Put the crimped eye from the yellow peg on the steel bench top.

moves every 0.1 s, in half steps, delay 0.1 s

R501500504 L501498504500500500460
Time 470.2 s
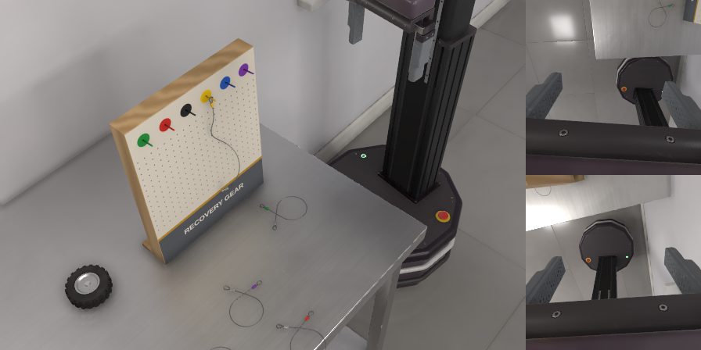C549 R477626520500600500438500579110e504555594 L540639428500600500438500579110e606567466

L502502509498502504460
L505506514495506512460e543500497
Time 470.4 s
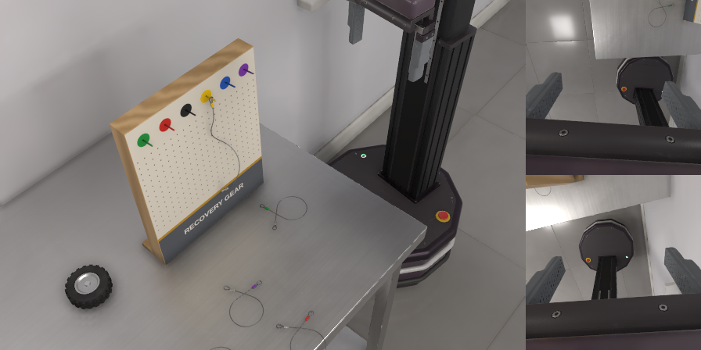C549 R477626520500600500438500579110e504555594 L540639428500600500438500579110e606567466

L507510523490512522500e574508494
L509514532488516529460
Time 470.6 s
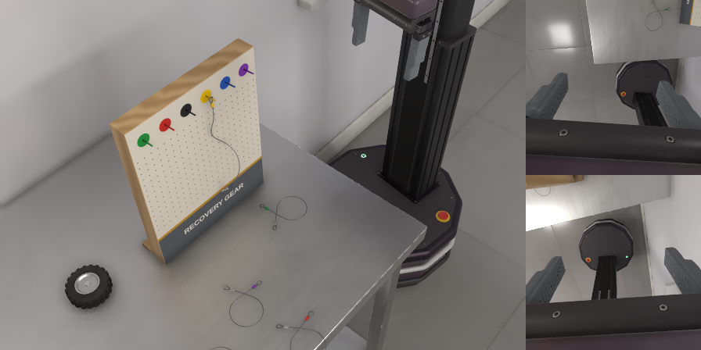C549 R476626520500600500438500579110e504555594 L540640430494600498441498581090e611567466

L509516537488516532460
L506518537488518532460
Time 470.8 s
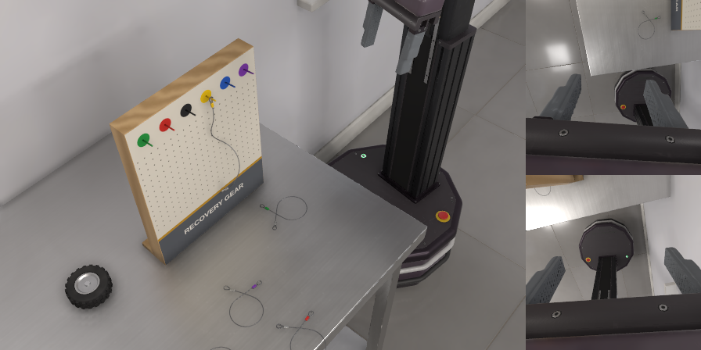C549 R477626520500600500438500579110e504555594 L541642433482598494447496584062e622570464

L503520537490518530466
L499522538490518530500
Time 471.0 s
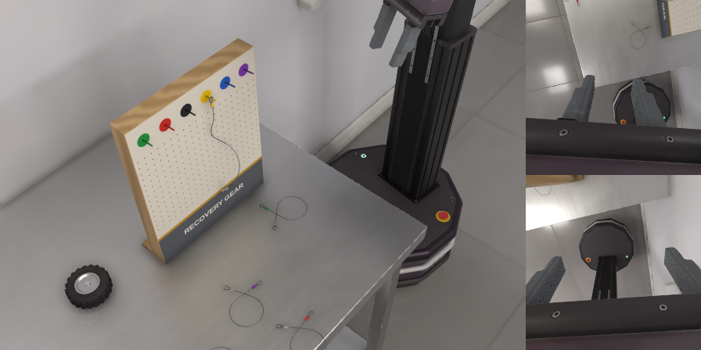C549 R477626520500600500438500579110e504555594 L542644437470595491453493588033e633576462

L497524540490518530500
L497524542491518532500
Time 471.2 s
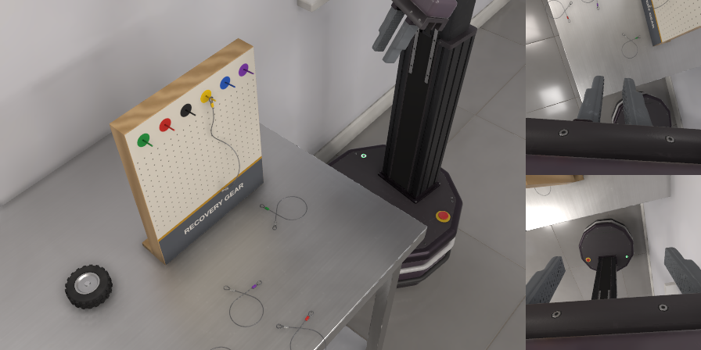C549 R477626520500600500438500579110e504555594 L542647441458590490460492591020e642585461

L496526544491520532500
L493528543490520530500
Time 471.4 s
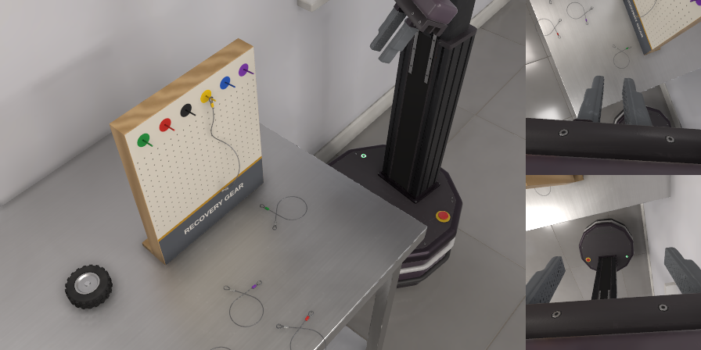C549 R476626520500600500438500579110e504555594 L541650445447584490468491594020e650597460

L483530541491518532500
L475534538492518531500
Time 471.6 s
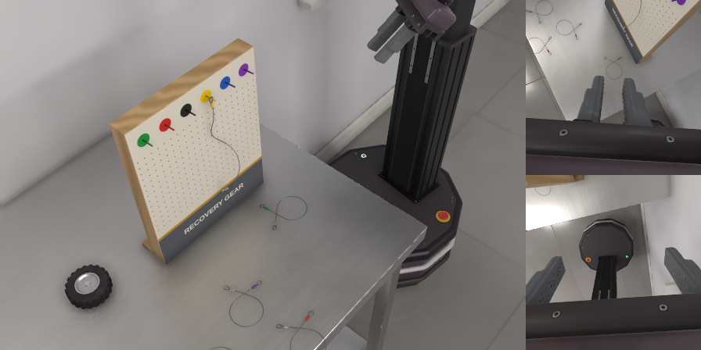C549 R477626520500600500438500579110e504555594 L540653449436577491476491597020e655614460

L465534530491520529500e511604530
L456534525492522531500
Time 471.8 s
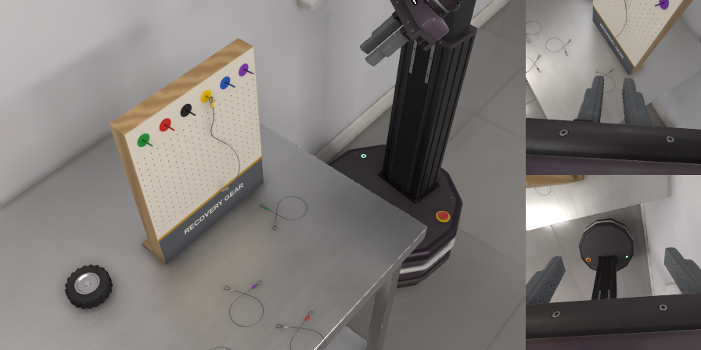C549 R477626520500600500438500579110e504555594 L537657453427568494484492598020e656631462

L449530518494522529500
L443528510494522529500
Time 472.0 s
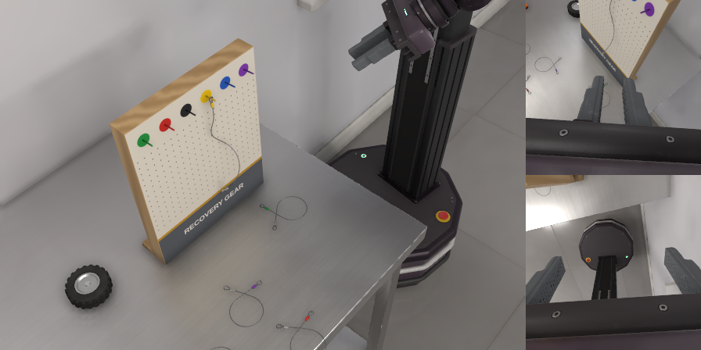C549 R477626520500600500438500579110e504555594 L531661455420559499494493600020e658639466

L438524502495524531500
L434522494497524530500
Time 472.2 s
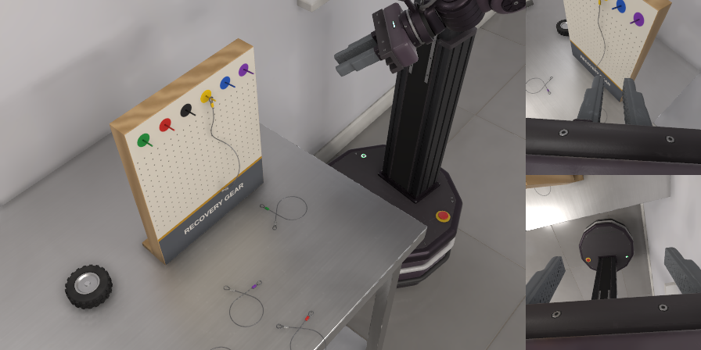C549 R477626520500600500438500579110e504555594 L525664456414551505503495600020e657643467

L427520487497524530500
L423520482497526527500
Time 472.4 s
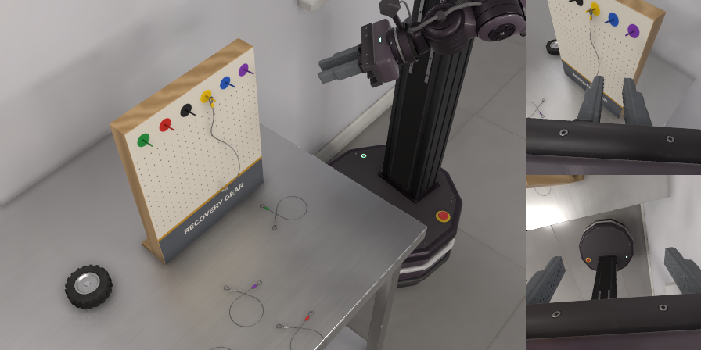C549 R477626520500600500438500579110e504555594 L517667455410541512512497599020e654645466

L418518479498530525500
L412516476501530523500
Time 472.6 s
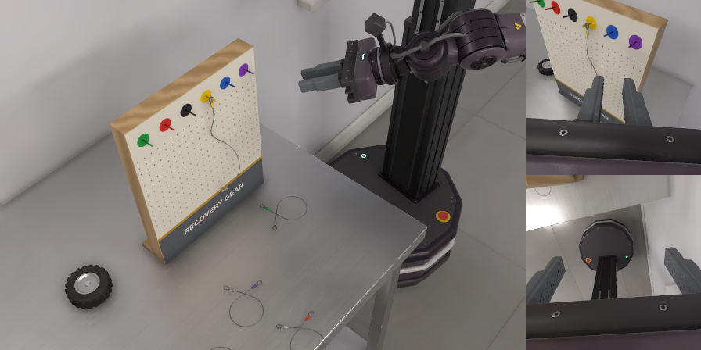C549 R477626520500600500438500579110e504555594 L508669452408532522523500597020e646651464

L412516473503530519500
L418514473503528513500
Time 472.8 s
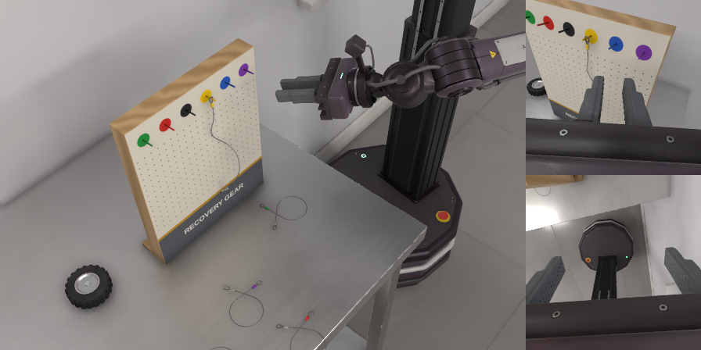C549 R477626520500600500438500579110e504555594 L498671449409524533534501594020e634657462

L425510472504526507500
L436508476505522503500
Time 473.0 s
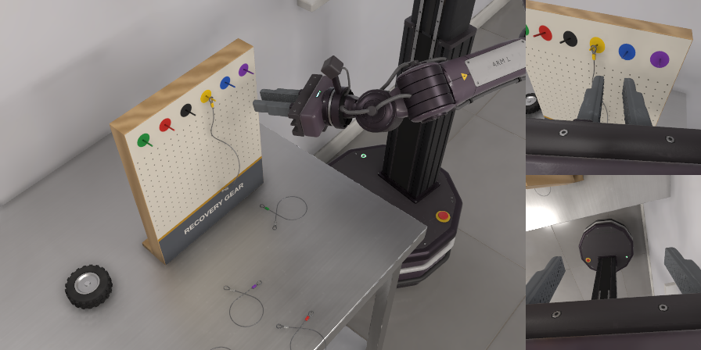C549 R476626520500600500438500579110e504555594 L489673446412519543544502590020e619657459

L453504480504516502500
R502498506 L478500490
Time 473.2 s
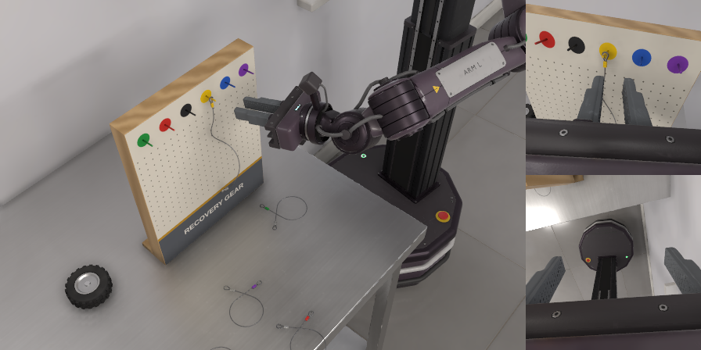C549 R476626520500600500438500579110e504555594 L482674443416517551552500586020e605652456

L496496498
L504498505499500498500
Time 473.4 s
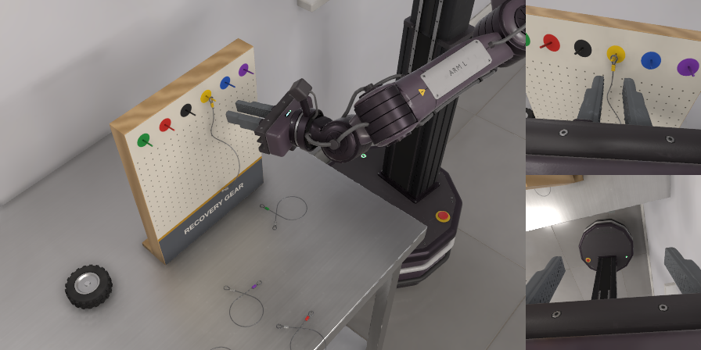C549 R476626520500600500438500579110e504555594 L480674442416517552553500585020e598649455

hold
hold
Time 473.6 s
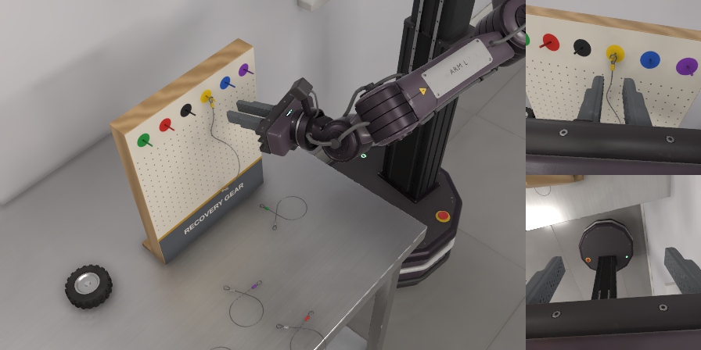C549 R477626520500600500438500579110e504555594 L480674442417517552553501585020e598648455

hold
hold
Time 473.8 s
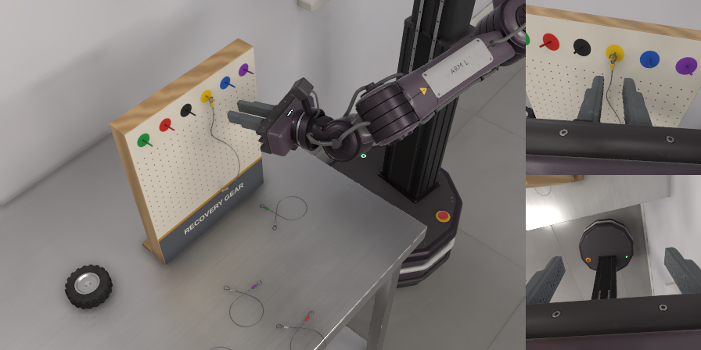C549 R477626520500600500438500579110e504555594 L480674442417517552553500585020e598648455

L501498507
L501496510
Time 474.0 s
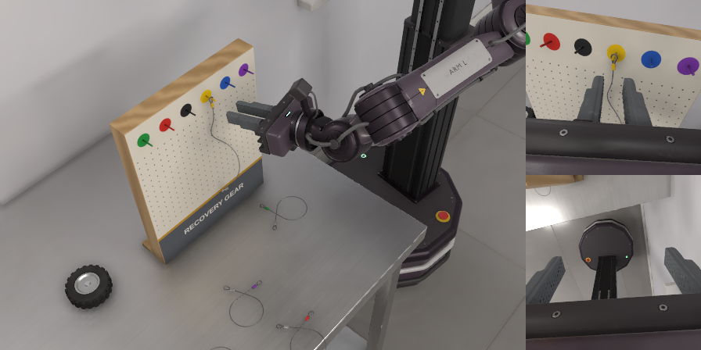C549 R476626520500600500438500579110e504555594 L480674442417517552553500585020e597648455

hold
hold
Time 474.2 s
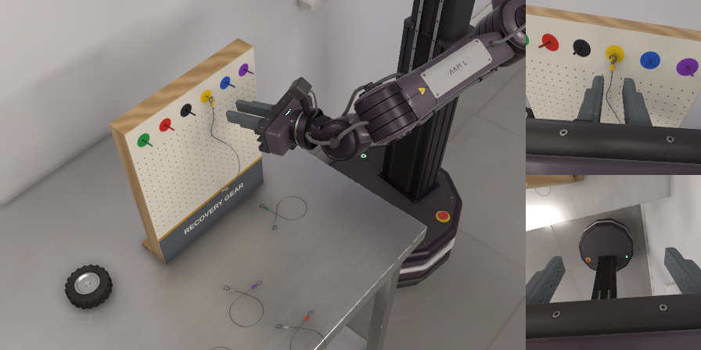C549 R477626520500600500438500579110e504555594 L480674442417517552553500585020e598648455

hold
hold
L486500515
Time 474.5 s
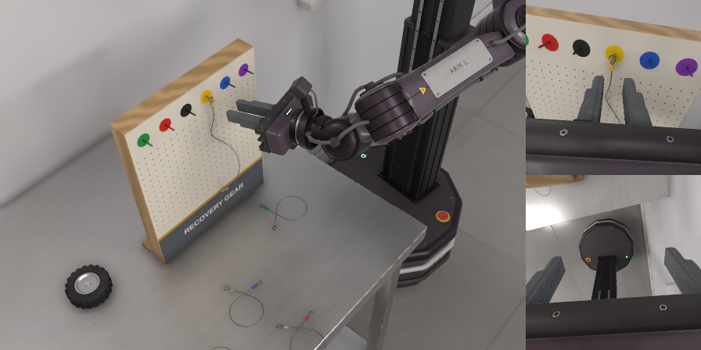C549 R477626520500600500438500579110e504555594 L480674442417517552553500585020e598648455

L472504522
L466506528
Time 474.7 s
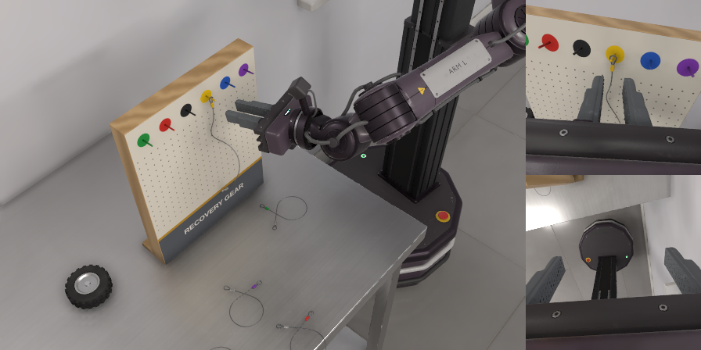C549 R477626520500600500438500579110e504555594 L479674443417517552553500585020e597649455

L467504526500498500500
L473504521
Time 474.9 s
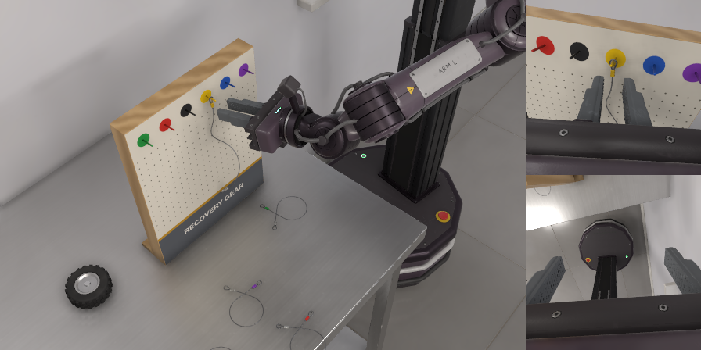C549 R477626520500600500438500579110e504555594 L475675445417517552553500585020e594649456

L480502517
L488500513
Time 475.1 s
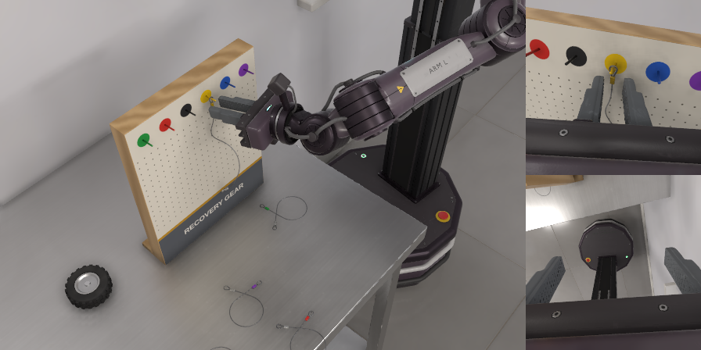C549 R476626520500600500438500579110e504555594 L471676447416517552553500585020e592650457

L492500512
L497500508
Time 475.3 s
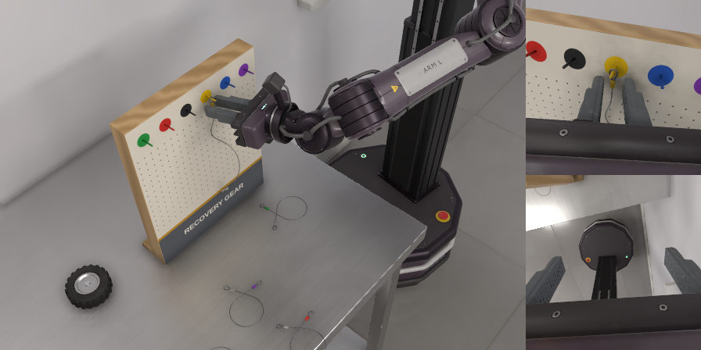C549 R477626520500600500438500579110e504555594 L470676448416517552553500585020e590650458

hold
L501496504500500500480
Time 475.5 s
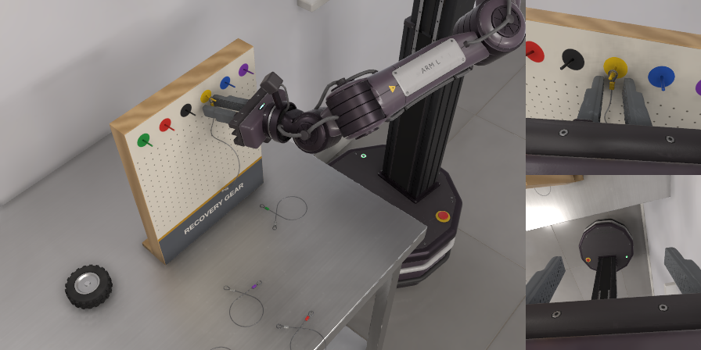C549 R477626520500600500438500579110e504555594 L469677449416517552553500585021e590650458

hold
L501498504
hold
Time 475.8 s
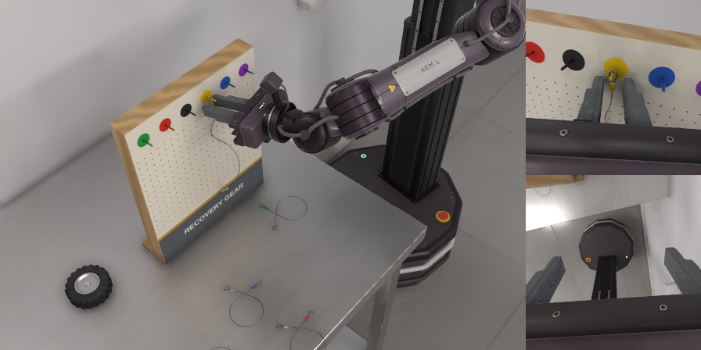C549 R477626520500600500438500579110e504555594 L469676449416517552553500585020e590650458

hold
hold
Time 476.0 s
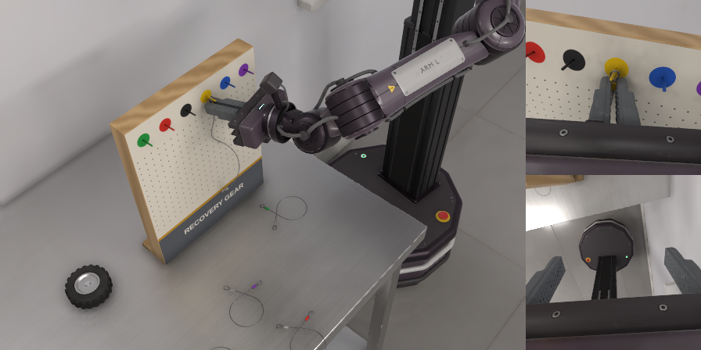C549 R477626520500600500438500579110e504555594 L469676449416517552553500585005e590650458

hold
hold
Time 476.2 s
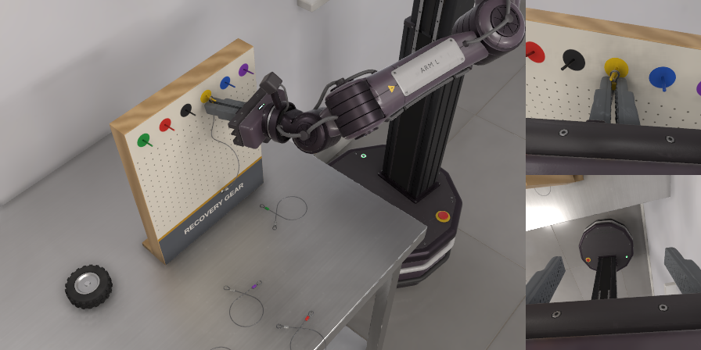C549 R477626520500600500438500579110e504555594 L469676449416517552553500585005e590650458

hold
hold
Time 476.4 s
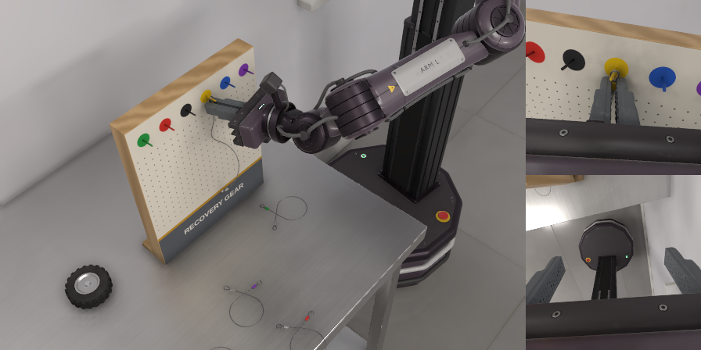C549 R477626520500600500438500579110e504555594 L469676449416517552553500585004e590650458

L505496506
L507496505
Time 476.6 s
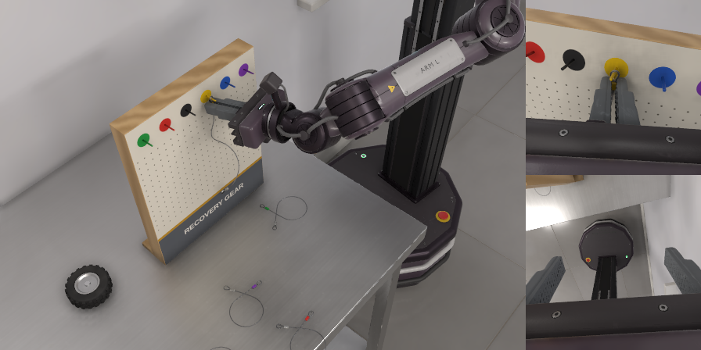C549 R477626520500600500438500579110e504555594 L469676449416517552553500585004e590650458

hold
hold
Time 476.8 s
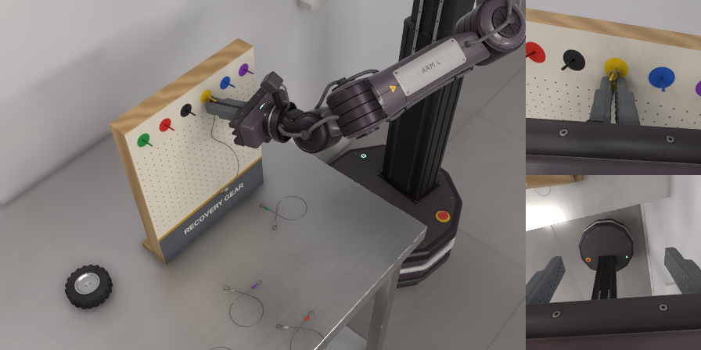C549 R476626520500600500438500579110e504555594 L469676449416517552552500585004e590650458

hold
hold
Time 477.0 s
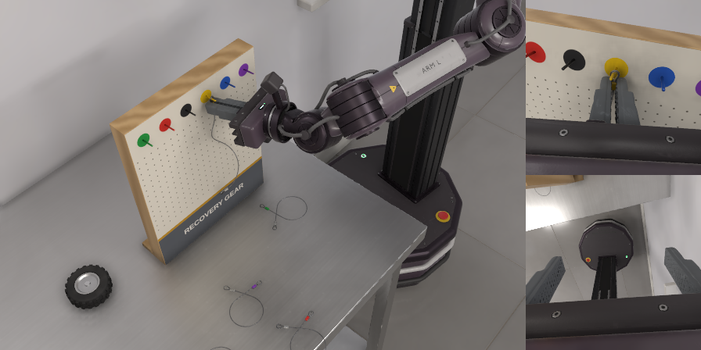C549 R476626520500600500438500579110e504555594 L469676449416517552552500585004e590650458

L507496502
L511494498
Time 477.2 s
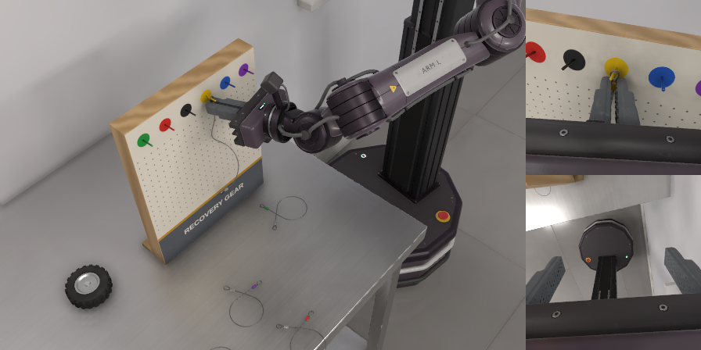C549 R476626520500600500438500579110e504555594 L469676449416517552552500585004e590650458

L517494493
L526494488499500498500
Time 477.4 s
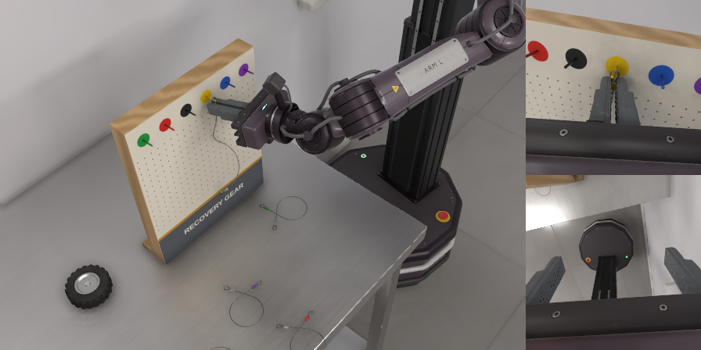C549 R476626520500600500438500579110e504555594 L471676447416517552552500585005e591650458

L541500486493502492500
L555508487490504485500
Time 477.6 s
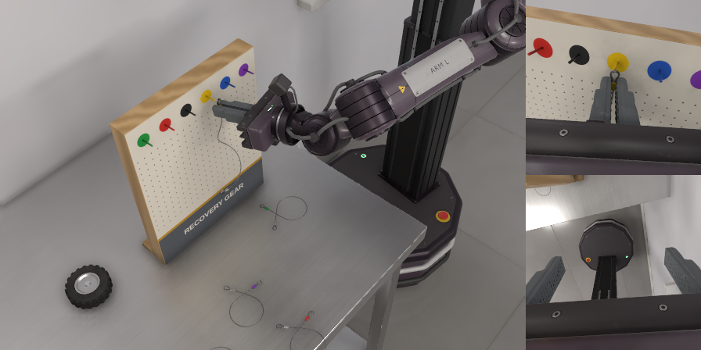C549 R477626520500600500438500579110e504555594 L474676445416519551552500585004e593649457

L574518494483504478500
L591526500478504472500
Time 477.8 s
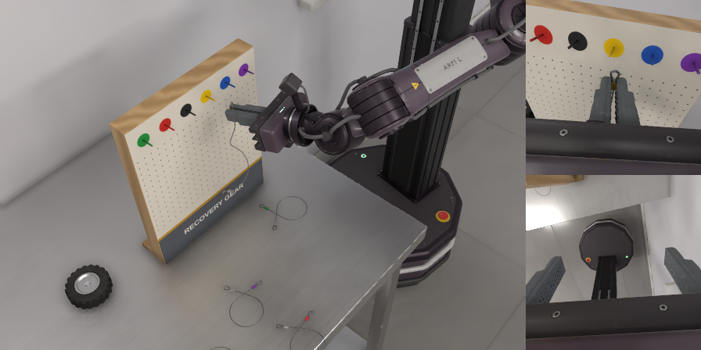C549 R477626520500600500438500579110e504555594 L480677444419527551554501584004e596648455

L597534508476504470500
L595540515476506470500e565478489
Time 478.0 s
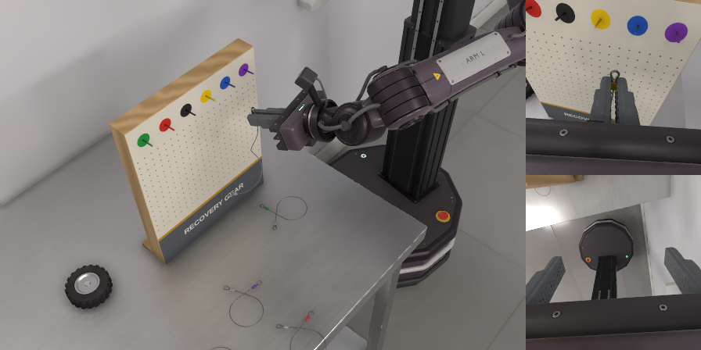C549 R477626520500600500438500579110e504555594 L491681443423541549555502584004e605647453

L591548519478506469500e556474491
L588554521478506469500e550478496
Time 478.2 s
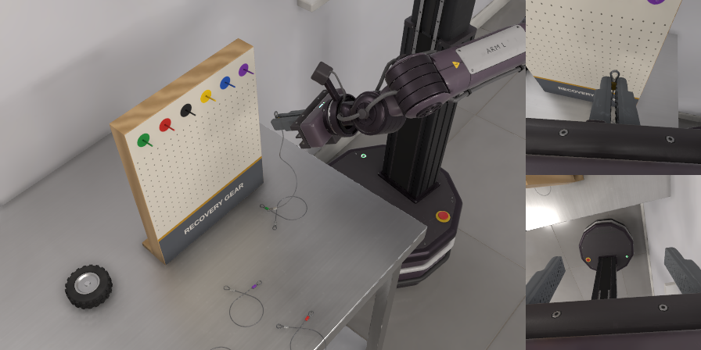C549 R477626520500600500438500579110e504555594 L501686445429553546557504582004e613645452

L581562525476506470500e540488500
L573568526476504470500
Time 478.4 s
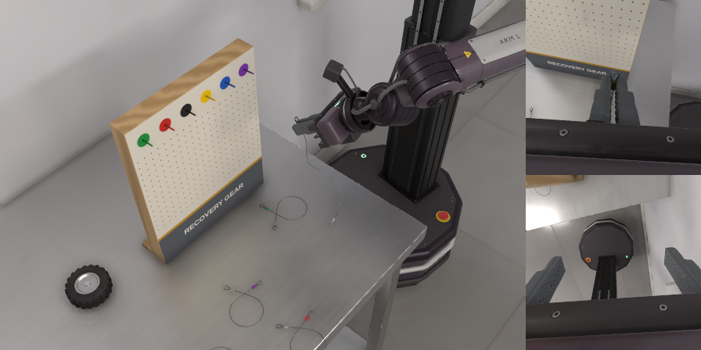C549 R477626520500600500438500579110e504555594 L511692447437565543559504581004e620642451

L565574528478504469500
L556580531478504469500
